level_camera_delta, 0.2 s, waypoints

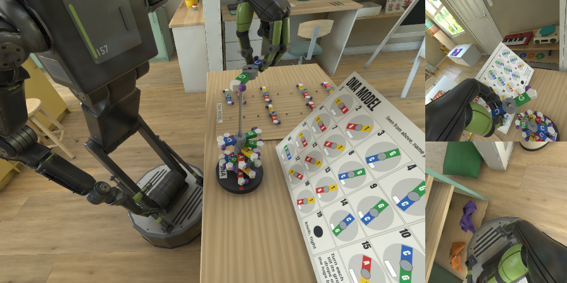R -329 762 420, 54 48 69, 12 77 -63, 96, tips 15 -12 123, 21 106 124, 4 106 125, -13 107 122, -28 104 102. L 71 164 366, -5 100 -8, -82 1 58, 11, tips 16 -36 123, 23 -61 125, 6 -62 124, -11 -43 56, -22 -42 51. Base. Camera 1307, -6 71 70, 100 8 0

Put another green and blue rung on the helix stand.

R500500500500500500500 L493503504498499501489t502484494i499509497m499507497r501501501l501500501 B500500500
